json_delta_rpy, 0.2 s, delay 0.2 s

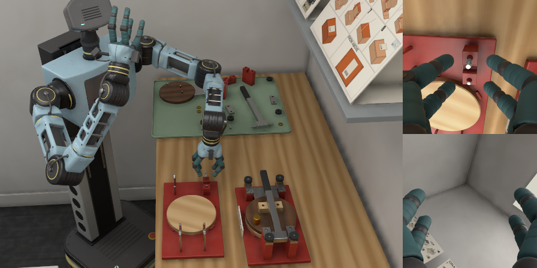R 350 -70 679, -25 60 76, 29 -70 66, 99, tips 19 -58 131, 19 58 131, -19 58 131, -19 -58 131. L 529 67 97, -6 -6 -100, 73 68 -8, 36, tips 19 26 131, 19 -26 131, -19 -26 131, -19 25 131. Base. Camera 1333 -920 1282, -50 60 -63, 77 64 0

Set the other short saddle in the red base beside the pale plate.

{"right": {"position": {"x": 0.0, "y": 1.2, "z": 0.0}}, "left": {"position": {"x": -27.6, "y": 47.4, "z": 0.0}, "rotation": {"roll": 0.9, "pitch": 0.3, "yaw": 8.4}}}
